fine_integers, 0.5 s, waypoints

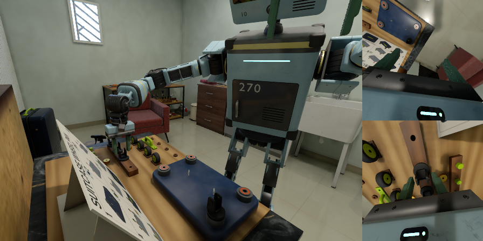R 516 -459 79, 0 0 -100, 95 -31 0, 45. L 485 117 513, 0 0 -100, 0 100 0, 110. Base. Camera 927 125 439, -79 -53 -31, -56 83 3
51559,-45886,7862,-25415,-18428,5,4535,48468,11676,51255,-38,31403,-27,11000,0,0,0

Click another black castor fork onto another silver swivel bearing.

51520,-45880,5391,-25411,-18441,1,4535,48447,11688,51266,-39,31405,-28,11000,1,-1,0
